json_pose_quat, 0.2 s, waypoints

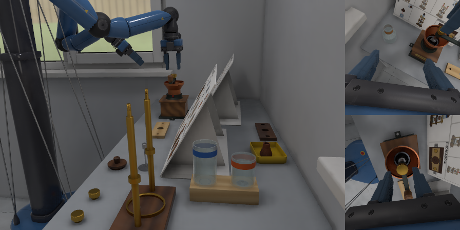R 529 167 232, 2 3 -100, 100 0 2, 42. L 353 223 257, 63 32 -71, 38 -92 -8, 94. Base. Camera 774 -1148 397, -18 94 -28, 98 18 -3
{"right": {"position": [0.529, 0.167, 0.232], "rotation": [0.003, -0.706, -0.708, -0.018], "gripper": 0.042}, "left": {"position": [0.353, 0.223, 0.257], "rotation": [0.109, -0.910, -0.165, -0.364], "gripper": 0.094}, "base": [0.000, 0.000, 0.000]}

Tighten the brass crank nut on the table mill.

{"right": {"position": [0.524, 0.145, 0.257], "rotation": [0.004, -0.716, -0.694, -0.077], "gripper": 0.082}, "left": {"position": [0.352, 0.223, 0.258], "rotation": [0.109, -0.911, -0.158, -0.365]}, "base": [0.001, 0.000, -0.001]}
